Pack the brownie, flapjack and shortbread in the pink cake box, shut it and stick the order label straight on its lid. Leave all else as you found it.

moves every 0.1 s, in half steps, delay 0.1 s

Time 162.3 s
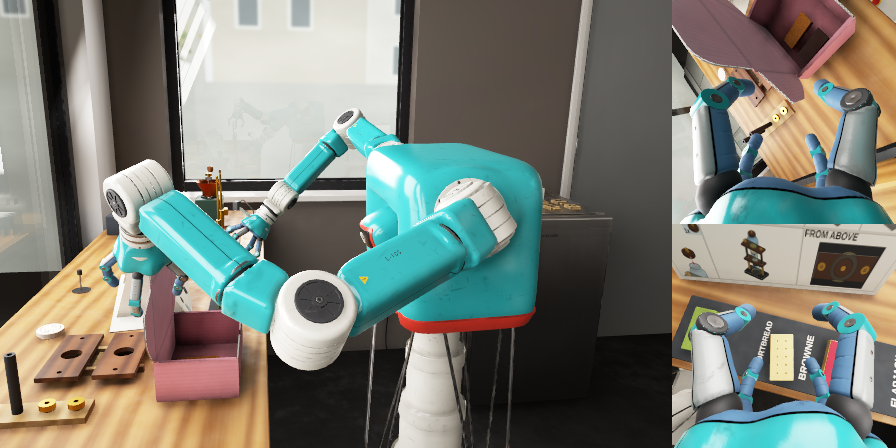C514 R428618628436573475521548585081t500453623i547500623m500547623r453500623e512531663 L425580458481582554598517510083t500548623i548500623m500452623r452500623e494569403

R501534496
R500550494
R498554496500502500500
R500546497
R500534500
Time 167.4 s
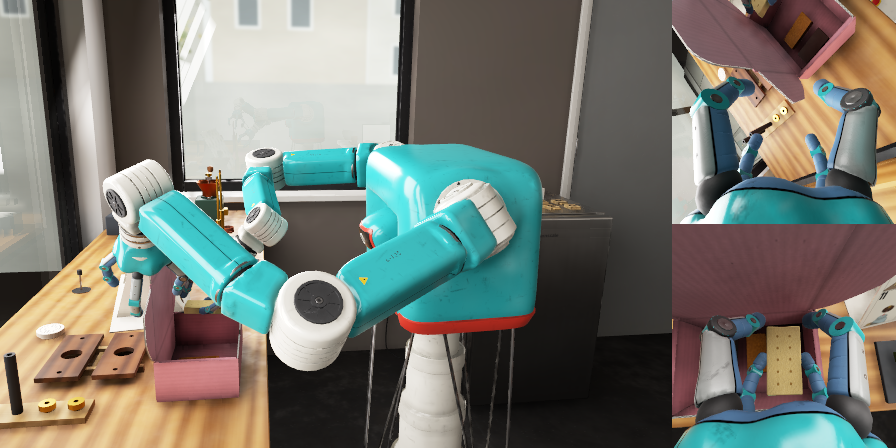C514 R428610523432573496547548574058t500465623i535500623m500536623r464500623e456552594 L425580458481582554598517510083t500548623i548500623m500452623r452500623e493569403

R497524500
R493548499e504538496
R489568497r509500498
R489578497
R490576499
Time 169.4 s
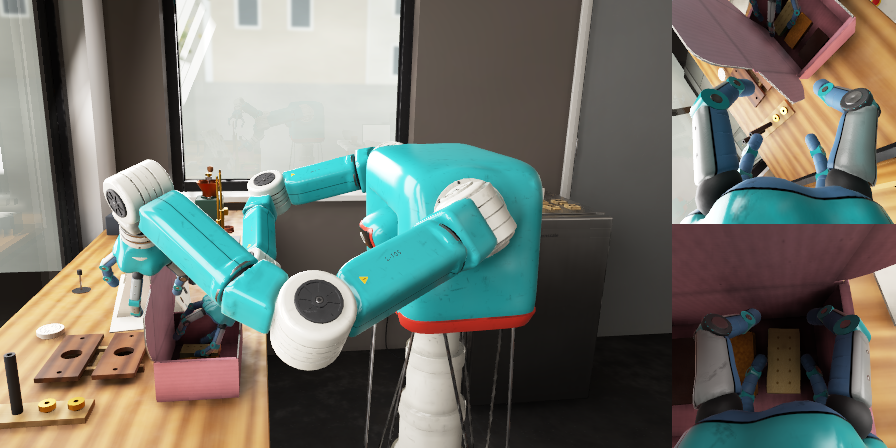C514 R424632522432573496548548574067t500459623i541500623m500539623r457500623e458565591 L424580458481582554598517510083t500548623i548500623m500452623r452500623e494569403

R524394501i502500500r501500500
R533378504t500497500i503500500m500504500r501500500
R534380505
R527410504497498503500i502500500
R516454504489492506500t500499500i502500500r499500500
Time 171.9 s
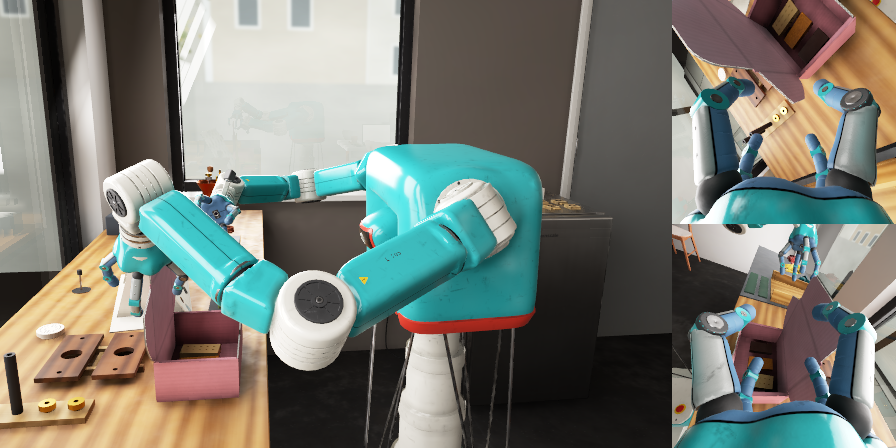C514 R430577538501526403405531507081t500453623i547500623m500547623r453500623e478568641 L425580458481582554598517510083t500548623i548500623m500452623r452500623e493569403

R461510538543478544500t500499500i501500500m500501500
R457512542548480540500
R453512546553482537500
R453510546553486531500
R456506546547490526500
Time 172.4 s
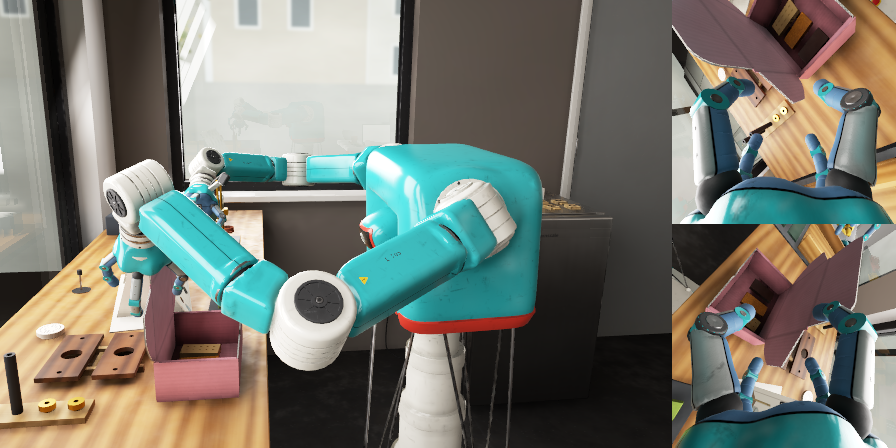C514 R420581548502562421400495494082t500452623i548500623m500547623r453500623e472557637 L425580458481582554598517510083t500548623i548500623m500452623r452500623e493569403

R463502539537494519500
R471500527524498512500
R483498515514500505500
R494496506506500503500
R501496501
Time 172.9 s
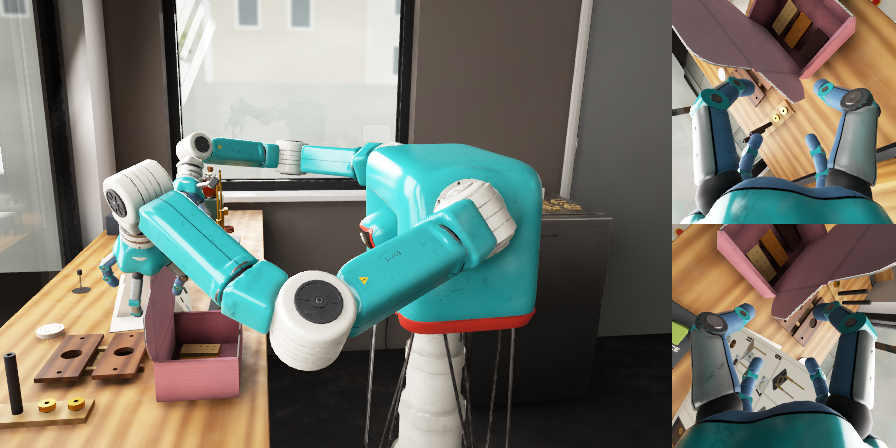C514 R410583557495582443403483485082t500452623i548500623m500547623r453500623e468549632 L425580458481582554598517510083t500548623i548500623m500452623r452500623e493569403

hold
hold
R501500490500496500500 L499504507499506501500
R501504476500488503500 L492514520497514503500
R499510455500478503500 L485522533497520503500
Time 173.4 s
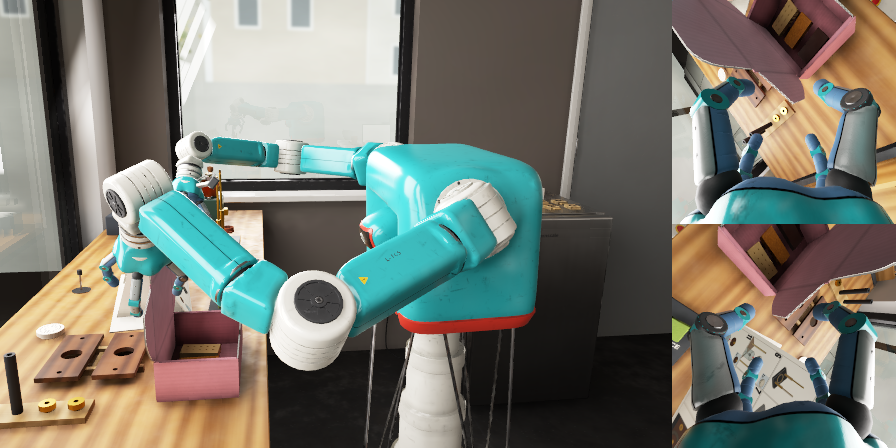C514 R410583557495582443403483484082t500452623i548500623m500547623r453500623e468549632 L424580459481582554598517508083t500548623i548500623m500452623r452500623e493569403

R497518436500472503500 L484528543499520501500
R500522428500476503500 L485528547499516501500
R501522432500486503500 L486526550499514501500
R504518443 L490522548499508501500
R503516459 L494516541
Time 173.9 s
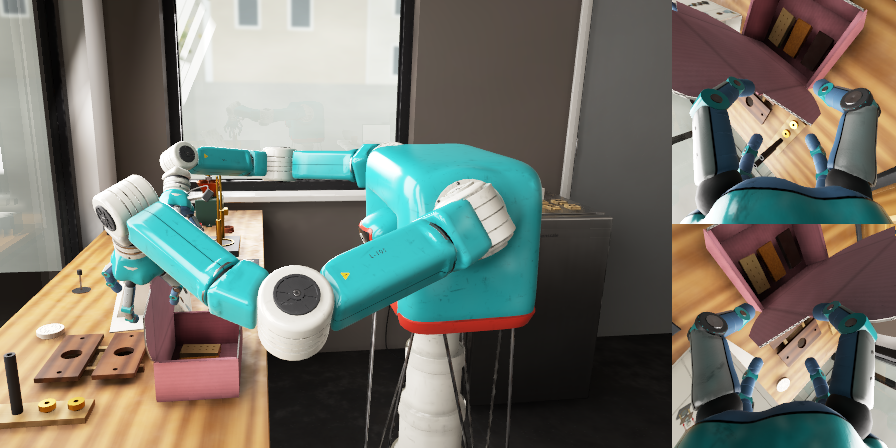C514 R410589541504582443408480465082t500452623i548500623m500547623r453500623e461553618 L420588470489583555598518492083t500548623i548500623m500452623r452500623e487570412

R504510476 L498508526
R504502490 L500502511
hold
hold
R501496501499504501500 L503496500500498500500
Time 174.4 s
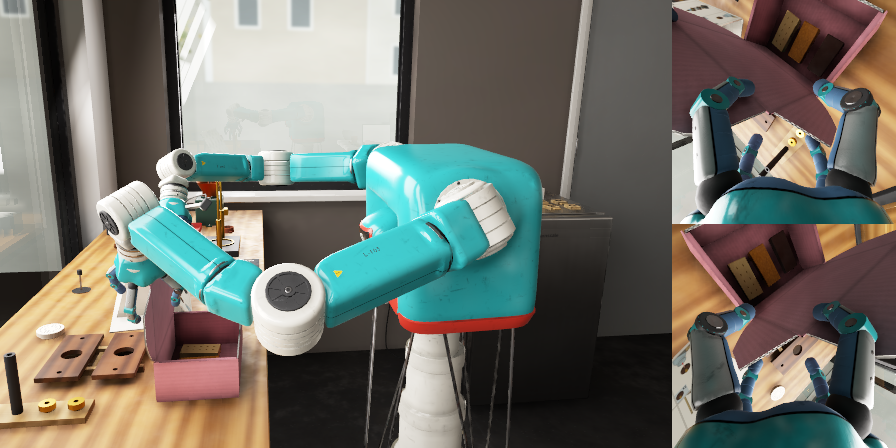C514 R410591535504582443408480465082t500452623i548500623m500547623r453500623e460554614 L419591476489583555598519491083t500548623i548500623m500452623r452500623e485571416

R507496501499514499500e506494517 L507496498503486497500e508514494
R513496501496526496500 L513496498507474496500
R517494500493534493500 L517496500508466494500
R520496502493538490500 L520496502510462493500
R521496501490538487500 L520496505511462491500
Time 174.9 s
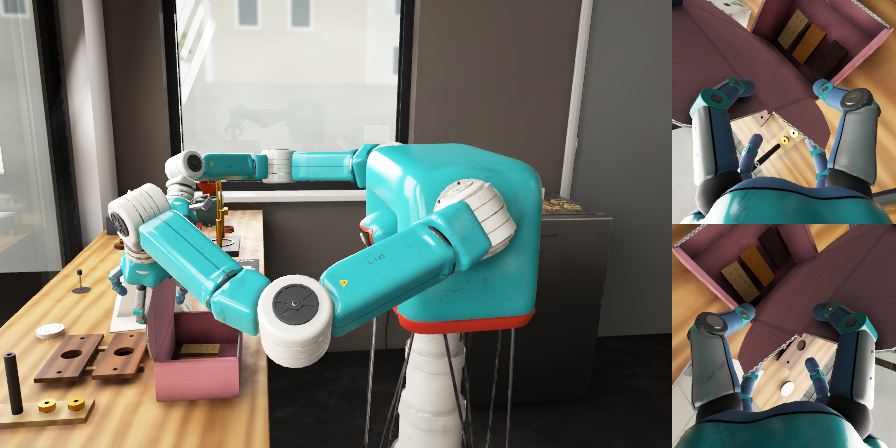C514 R412591535496580441403482482082t500452623i548500623m500547623r453500623e462554620 L421591476482581556598516508083t500548623i548500623m500452623r452500623e488575413

R523498497488538486500 L521496507514462488500
R524498492488538483500 L521496512517462485500
R525498488485536481500 L520498517519464485500e517532500
R525500480483532478500 L519500526522468483500r501500501
R525502471481526476500i502500500 L516500535525474480500
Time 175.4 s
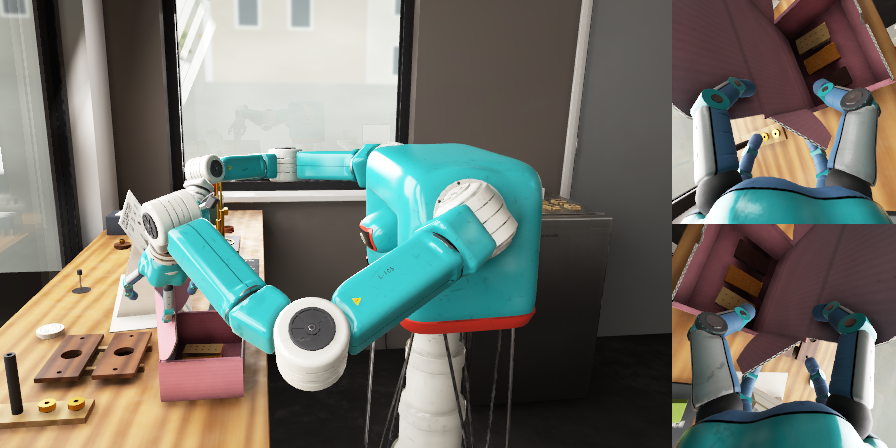C514 R418591533485575435402498520082t500452623i547500623m500547623r451500623e466554627 L426590479471576558589500545083t500548623i547500623m500452623r451500623e494583410

R519502463482512475500 L511502541524488478500i502500501
R515502461485498475500r501500501 L505504541519502480500
R508500474490496485500i501500500 L502502527512506487500r502500500
Li501500500
R504496498 L503496503
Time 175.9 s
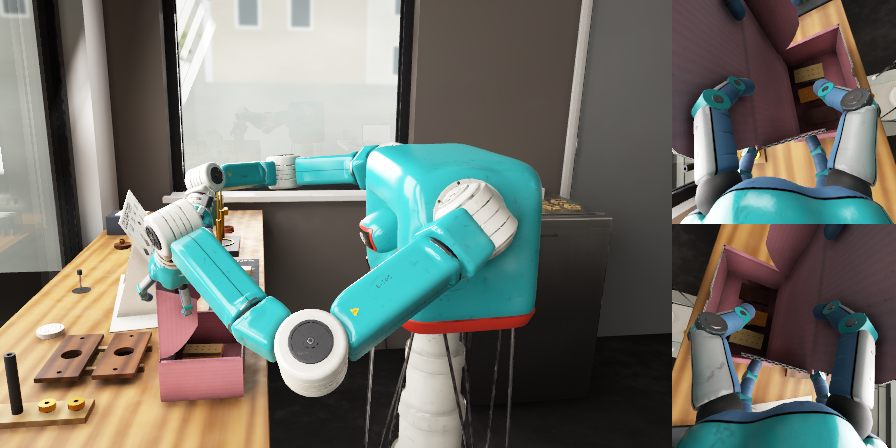C514 R421592526495569428405519525082t500452623i548500623m500547623r451500623e465558624 L428591487479570568585479548083t500548623i549500624m500452623r451500623e493586415

R503498500500500500500r502500500 Li500500499
Lr503500500
R503498500500500503500r503500500 L504498501500498503500
R516504501499500513500 L517502502499498513500
R530510504496500524500 L530508504498500526500r503500500
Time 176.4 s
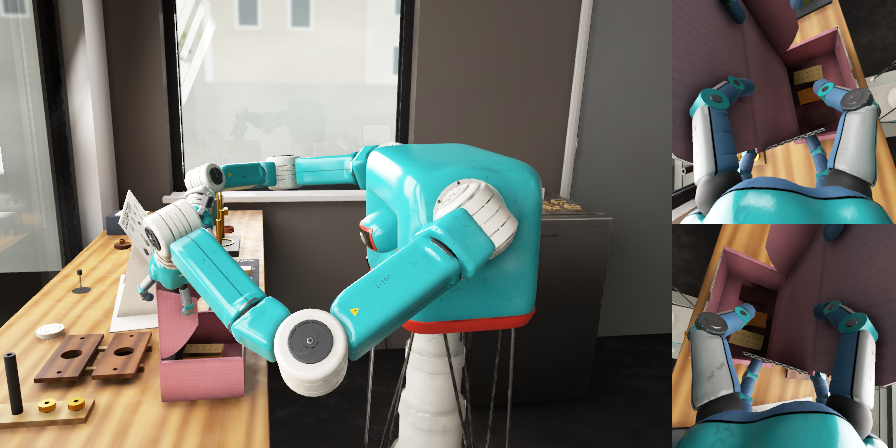C514 R422592526494569428405518525082t500452623i548500623m500547623r451500623e465558624 L428591487478570568585479548083t500548623i549500623m500452623r451500623e493586415

R540514505496500533500e524498542 L540514505496500533500r503500500
R541518506495500537500e525500540 L541520506497500535500
R540520505495500537500 L541522506495500537500
R540524505495498537500 L540524505495500537500
R537526505495496537500 L540526505495502537500
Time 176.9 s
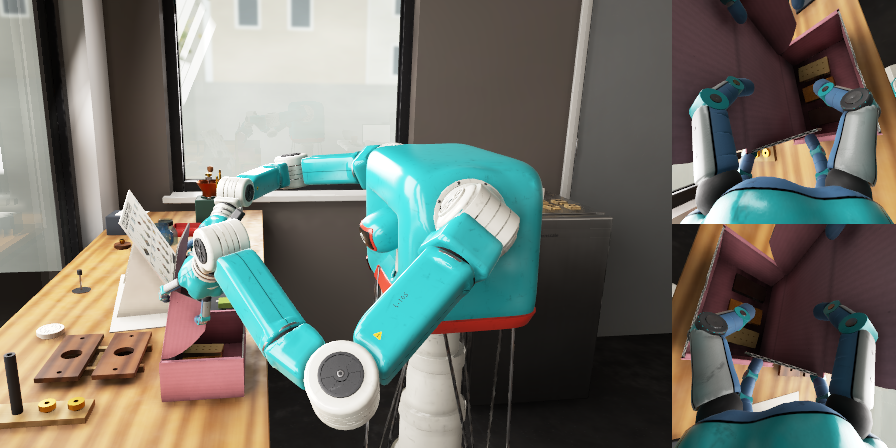C514 R430596527475562426404491525083t500452623i548500623m500548623r453500623e470559633 L437596488459563566587507549084t500548623i549500623m500451623r453500623e505595409

R534528505497492538500r501500500 L538530503491504538500e562544490
R530528506501488542500m500499501 L535532501487506540500r500500501
R524530509505484547500m500498501 L532532498484510543500m500502500
R517530511510482548500 L528534497480512544500
R512526511509482545500 L524532495477512542500m500504501r500500499
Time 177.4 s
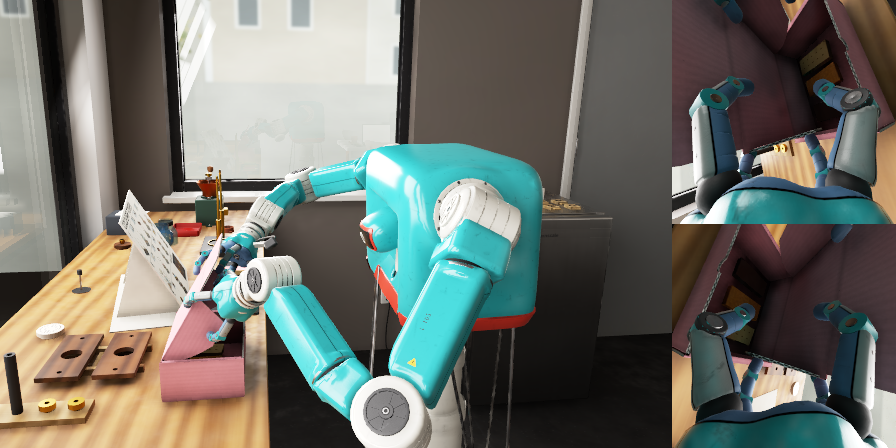C514 R439604529461549422412456516084t500452623i548500623m500550623r453500623e478571639 L446603489440550563580543542086t500548623i549500623m500449623r453500624e521605405

R506518514509484537500e526526514 L517526494478510537500r500500499
R503508520509488525500m500498500r500500499e523516516 L510520496482510530500m500506501
R501500531506494514500r499500500e525500524 L507514498489506517500m500506500r499500500
R501494542e525480532 L504506498496502507500m500506500
R503492558e531464540 L503502500500500503500m500507500
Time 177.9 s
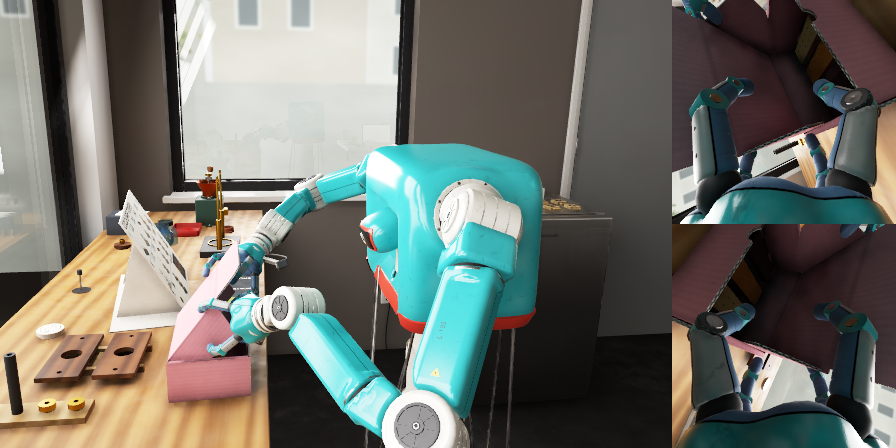C514 R440608534457543421427431502083t500452623i548500623m500548624r453500623e485576644 L449610487432541560566571525086t500548623i549500623m500449624r452500623e530607402

R501488568501502496500t500504500i496500500m500496499r505500500e534448546
R490462568507518479500t500512500i488500500m500489499r512500500e516420535 Lm500508499
R479438560512536459500t500512500i488500500m500488500r512500500e496406516
R485430539509550447500t500512500i488500500m500488500r512500500e486426500 Lm500508499
R498430520503560445500t500512500i488500500m500488500r512500500e477452489 Lm500508500
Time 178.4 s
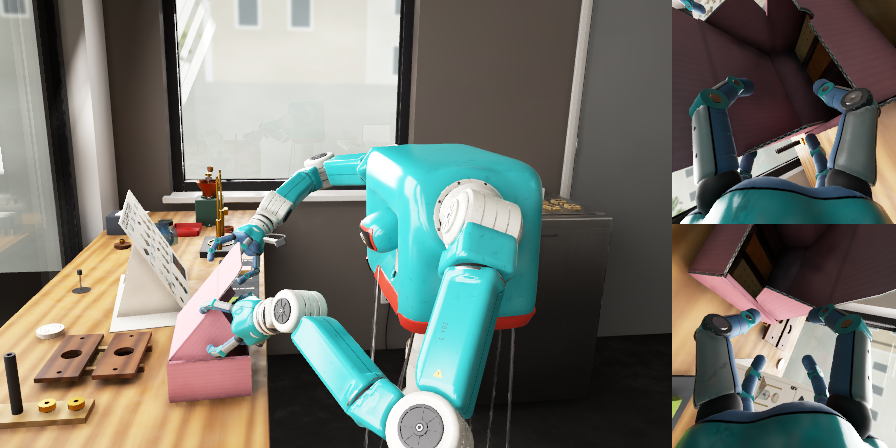C514 R437599551454557431416447512061t500463623i539500623m500538623r462500623e489555653 L449610487431540560564572525084t500548623i549500623m500451623r452500623e531607402

R510436504497564448500t500512500i488500500m500488500r512500500
R518440493490566452500t500512500i488500500m500488500r512500500
R528448480485570458500t500505500i493500500m500495500r506500500
R535452470484574462500t500504500i495500500m500495500r506500500
R539454460482576466500t500502499i497500499m500497499r503500499e428492422
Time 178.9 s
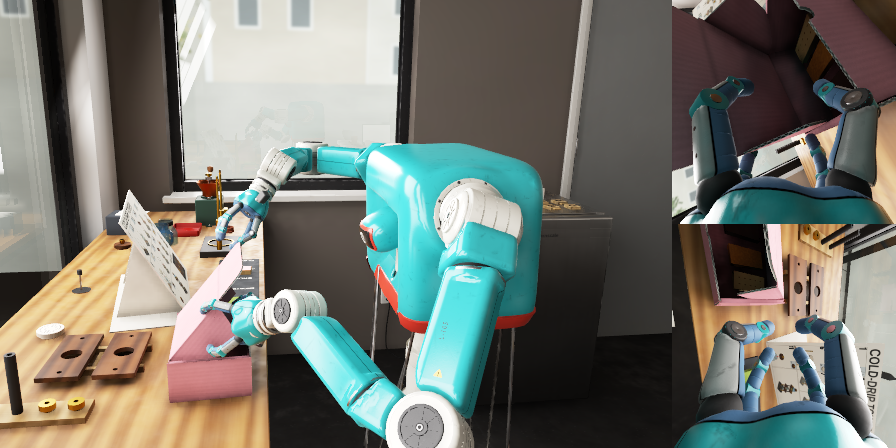C514 R441586551451574454421485559033t500478623i525500623m500524623r476500623e481551646 L449610487431540560564572525083t500548623i549500623m500452623r452500623e531607402

R541458454480576469500t500504498i495500498m500494498r506500498e427488408
R540464447478576471500t500502499i497500499m500498499r503500499e430486391
R540468435478576474500t500503500i496500499m500496499r505500499e434480373
R536476419477578478500t500502500r503500499e443452363
R533486405476578482500e462422358 Le499502501
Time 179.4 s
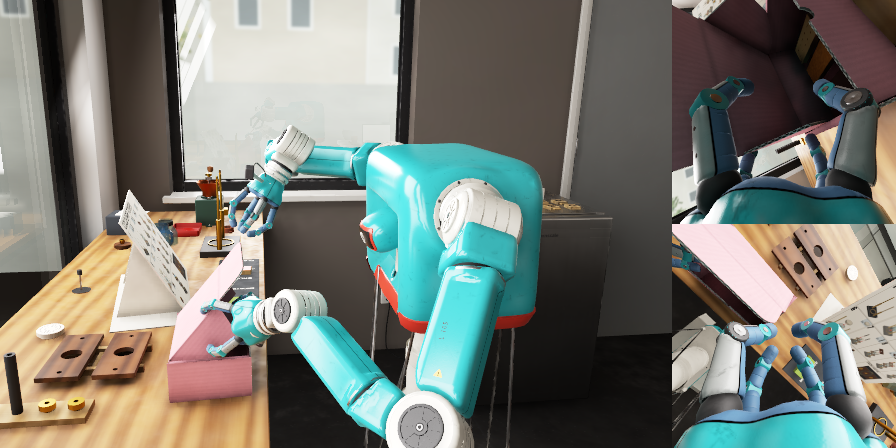C514 R451576538449582475478516596025t500481622i520500622m500519622r481500622e462548620 L449610487431540560564572525083t500548623i549500623m500452623r452500623e531607402

R529494395476576488500t500497501i502500501m500503501r497500501e480414353
R525500393477570492500e498424354
R519502413483554495500e509442387
R511500442487538496500i501500501r498500501e514460422
R506500473493520499500e508482463
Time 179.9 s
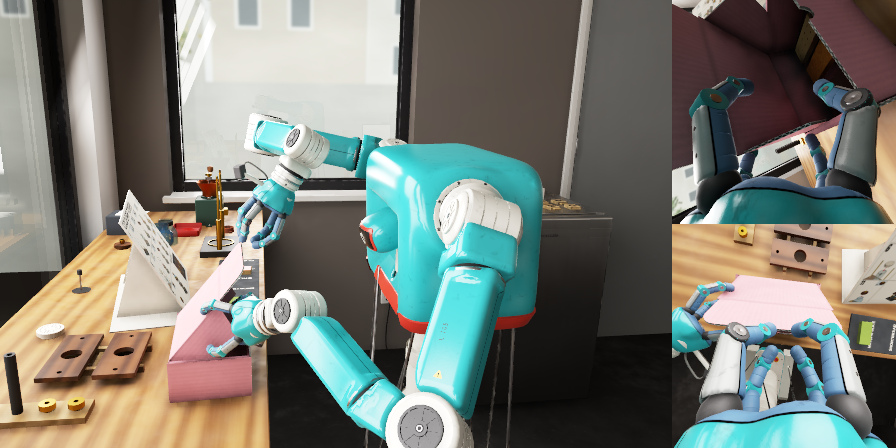C514 R458575513448585492541533585027t500480623i520500622m500520622r480500623e458529583 L449610487431540560564572525082t500548623i549500623m500453623r452500623e531607402

R503498491e503496489
Lm500505500
hold
R501500501499498499500
R503512503497496494500
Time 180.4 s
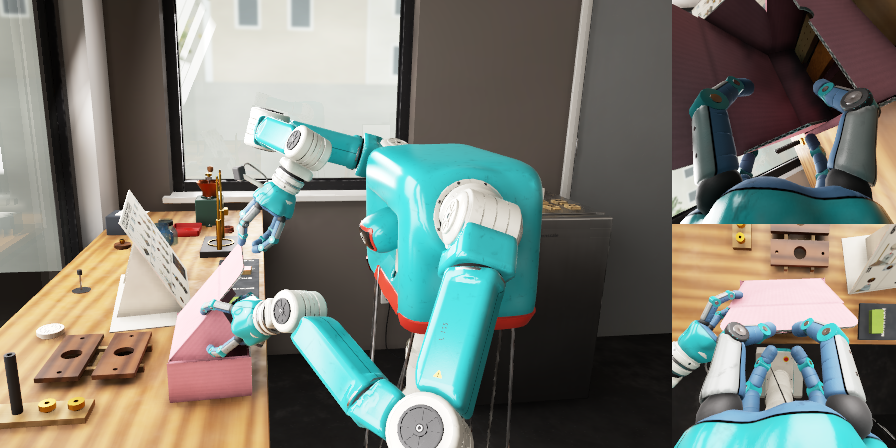C514 R458575509448585494548535580028t500479623i521500623m500521623r480500623e459526578 L449610487431540560564572525082t500548623i549500623m500453623r452500623e531607402

R503524506496494493500
R490532502
R479534499 Lm500504500
R482528496500498500500
R493520499
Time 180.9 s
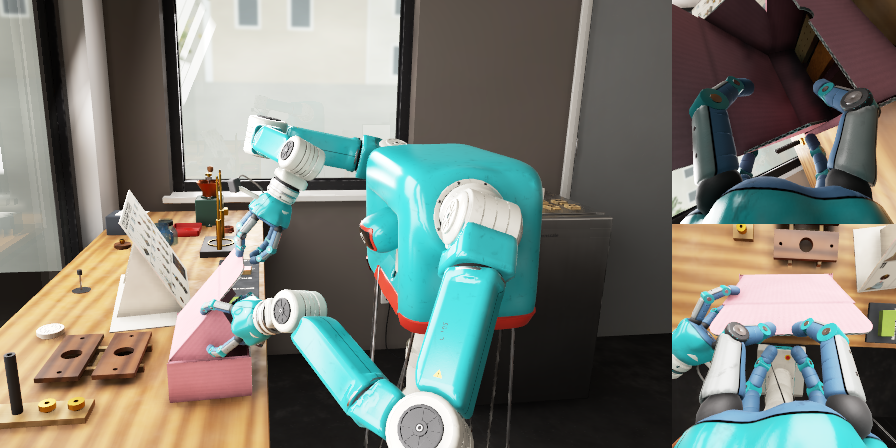C514 R456582509452587491547535581028t500479623i521500623m500521623r480500623e457531581 L449610487431540560565572525082t500548623i549500623m500452623r452500623e531607402

R510520501 L503498497
R524522504 L504496493
R524518504 L509492479
R518512504 L516490463t500496500i495500500m500506500r504500500
R513510504 L523490444t500489500i488500500m500511500r512500500
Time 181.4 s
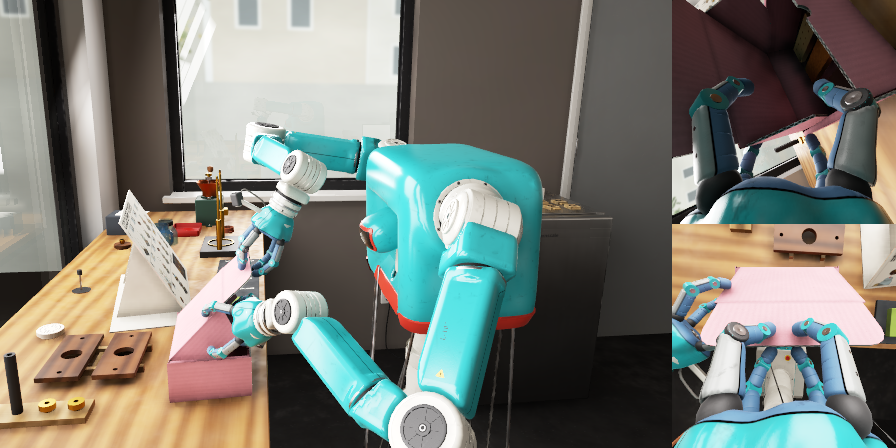C514 R459588510452587490547535581029t500479623i521500623m500521623r480500623e457535581 L450610485431541560565572525079t500548623i549500623m500456623r452500623e532606400

R511510503499500501500 L524488432501500496500t500488500i488500500m500512500r512500500
R513510501 L510470426507494479500t500488500i488500500m500512500r512500500
R516514504500500503500t500501500 L490454432513486457500t500488500i488500500m500512500r512500500
R520528505500500503500 L459466444521482440500t500488500i488500500m500512500r512500500
R527542506499500504500 L434490456527478434500t500488500i488500500m500508500r512500500
